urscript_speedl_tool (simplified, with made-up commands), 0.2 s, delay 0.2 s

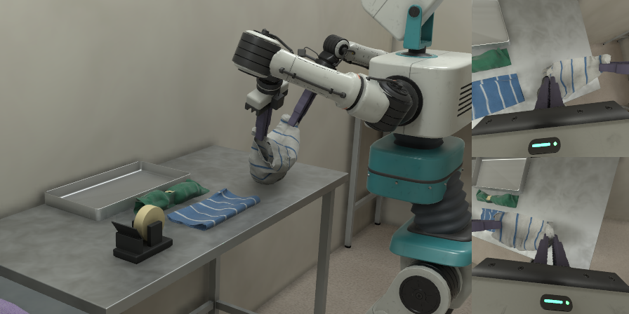R 190 457 1961, -45 89 -12, 43 33 84, 11. L 87 458 1806, -6 88 46, 62 -33 71, 3. Base. Camera 1446, 1 28 96, 100 -3 0

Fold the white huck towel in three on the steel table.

right: speedl(in_tool([0.030, 0.042, 0.116, -0.11, -0.18, 0.06]), a=5)
right: rq_move(244)
left: speedl(in_tool([0.029, -0.042, 0.115, 0.09, -0.16, -0.07]), a=5)
left: rq_move(255)
set_base([0.000, 0.000, 0.00])
